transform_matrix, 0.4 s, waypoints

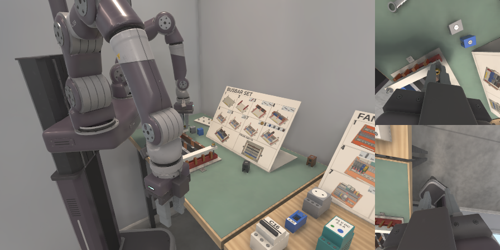R 294 -422 988, 0 0 -100, -64 -77 0, 36. L 334 215 950, 0 0 -100, 98 -17 0, 12. Base. Camera 341 -788 1361, 1 93 -38, 100 -3 -6
right matrix: 0.767 -0.641 -0.002 0.294 -0.641 -0.767 0.002 -0.422 -0.003 0.000 -1.000 0.988; gripper: 0.036
left matrix: 0.174 0.985 0.000 0.334 0.985 -0.174 -0.001 0.215 -0.001 0.000 -1.000 0.950; gripper: 0.012
base: 0.000 0.000 0.000

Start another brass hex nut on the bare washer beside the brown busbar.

right matrix: 0.767 -0.641 -0.002 0.294 -0.641 -0.767 0.003 -0.422 -0.003 -0.001 -1.000 0.988
left matrix: 0.174 0.985 0.000 0.333 0.985 -0.174 -0.001 0.216 -0.001 0.000 -1.000 0.942; gripper: 0.000
